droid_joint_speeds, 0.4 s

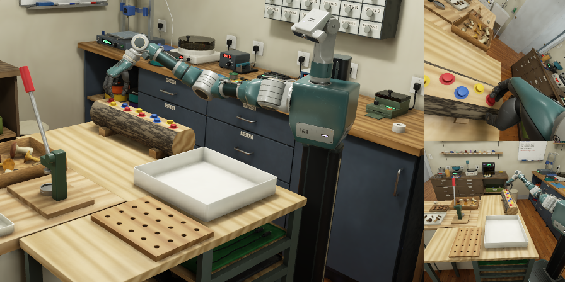R joints 116 112 -67 52 71 -89 -35, 117 -817 151, -1 0 -100, 84 -54 -1, 34, tips 15 23 125, 24 71 126, 6 71 125, -10 41 65, -22 39 59. Torso joints 615. Base. Camera 1965 556 800, -84 -42 -34, -47 88 6

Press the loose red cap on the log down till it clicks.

[0.09, 0.07, -0.19, 0.03, 0.06, 0.10, -0.02, 0.65, 0.000, 0.000, 0.000, 0.000, 0.000, 0.000, 0.000, 0.000, 0.000, 0.000, 0.000, 0.000, 0.000, 0.000, 0.000, 0.000, 0.000, 0.000, 0.000]
